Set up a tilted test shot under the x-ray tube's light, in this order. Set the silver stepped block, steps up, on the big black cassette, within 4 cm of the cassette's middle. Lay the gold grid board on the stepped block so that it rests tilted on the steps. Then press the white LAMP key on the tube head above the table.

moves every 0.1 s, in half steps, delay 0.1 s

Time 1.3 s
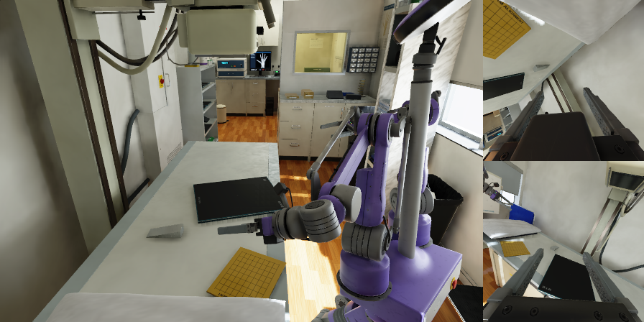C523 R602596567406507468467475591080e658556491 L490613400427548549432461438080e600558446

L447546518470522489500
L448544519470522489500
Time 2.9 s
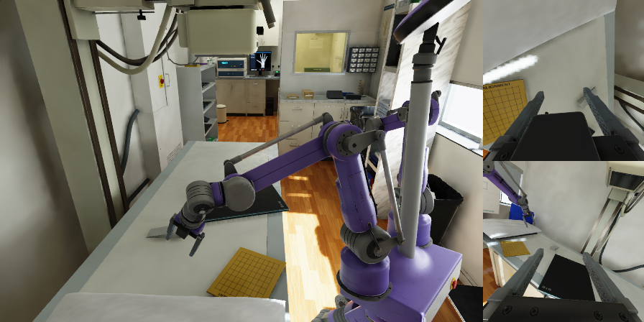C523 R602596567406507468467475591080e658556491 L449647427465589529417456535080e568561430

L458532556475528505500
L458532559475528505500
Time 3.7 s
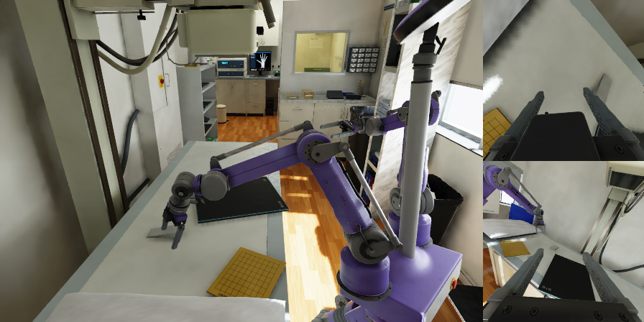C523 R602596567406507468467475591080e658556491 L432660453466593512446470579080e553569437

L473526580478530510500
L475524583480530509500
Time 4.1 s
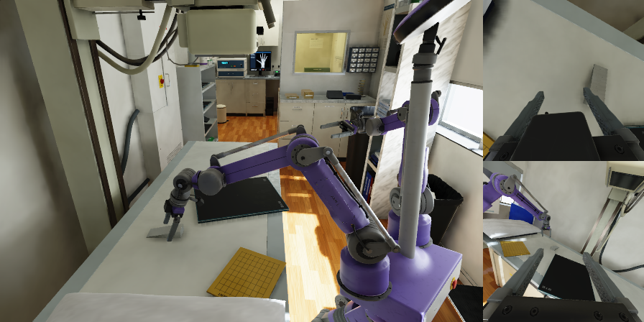C523 R602596567406507468467475591080e658556491 L426666473460592505470482594080e546576446

L483522592481530511500
L487520594481530511500
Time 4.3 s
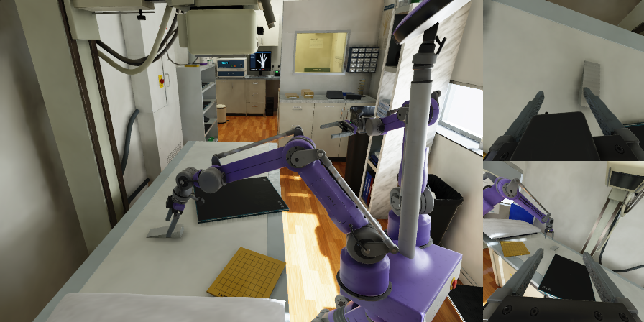C523 R602596567406507468467475591080e658556491 L425668480458591504479486597080e545577448

L491518589484528511500
L494516579485526510500
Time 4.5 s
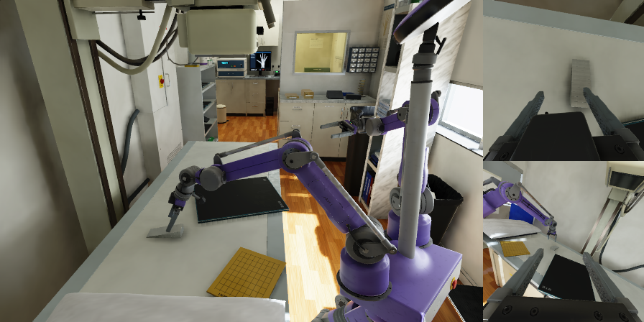C523 R602596567406507468467475591080e658556491 L423670490455589502490492599080e543580452

L496512561489520508500
L497508541492514506500
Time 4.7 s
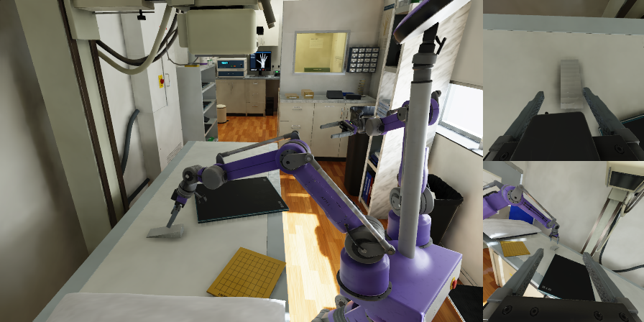C523 R602596567406507468467475591080e658556491 L423672498452588502499498600080e542583456

L499504523
hold
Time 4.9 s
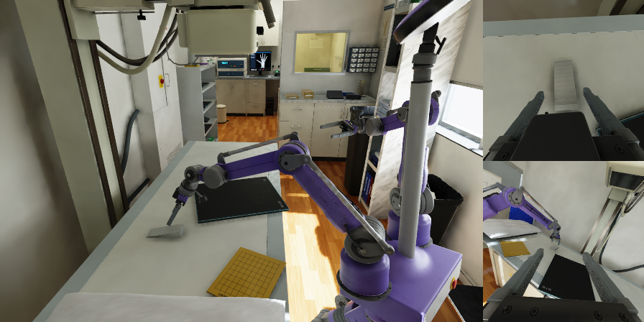C523 R602596567406507468467475591080e658556491 L423673502450587502503500600080e542584458

hold
L500500500
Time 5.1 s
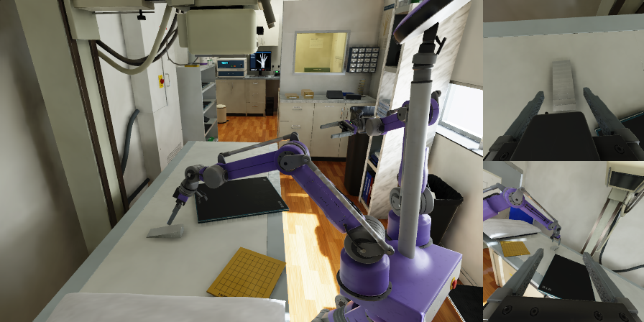C523 R602596567406507468467475591080e658556491 L423673502450587502503500600080e541585458

hold
L500504500
L497514499
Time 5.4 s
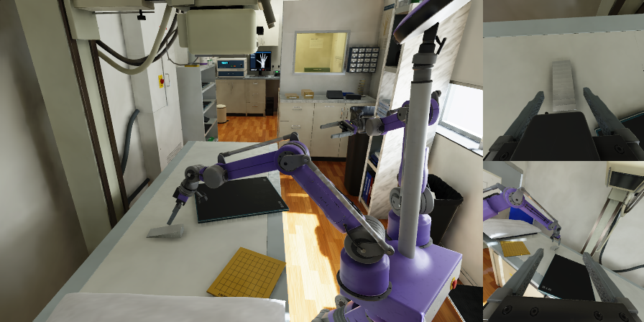C523 R602596567406507468467475591080e658556491 L423673503450587502503500600080e541585458

L493530497
L488550496
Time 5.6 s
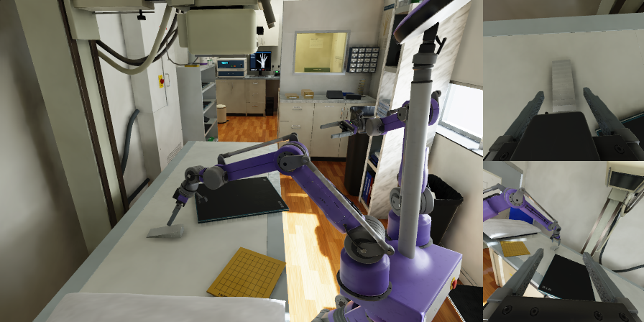C523 R603596567406507468467475591080e658556491 L422675502450587502503500600080e541585458

L484564499
L484564499
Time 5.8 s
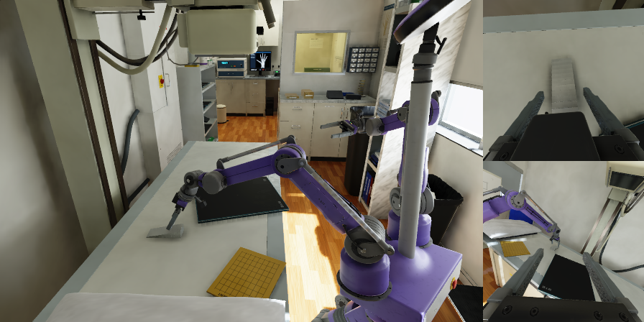C523 R602596567406507468467475591080e658556491 L420683502450587502503500600080e538590460

L487556499
L492538498
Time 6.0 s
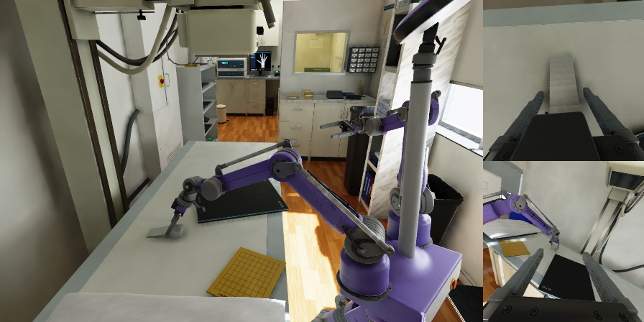C523 R602596567406507468467475591080e658556491 L419687502450587502503500600080e536591460

L494522499
hold
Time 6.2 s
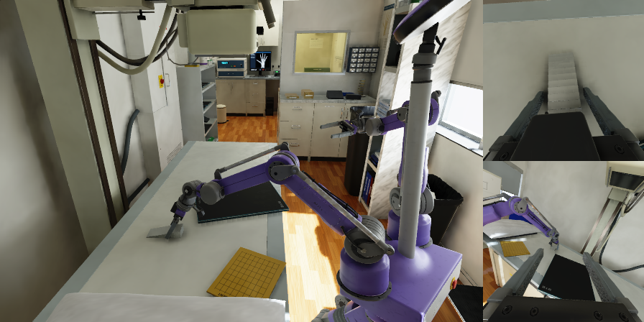C523 R602596567406507468467475591080e658556491 L418691502450587502503500600080e534594461

hold
L500500500500500500460
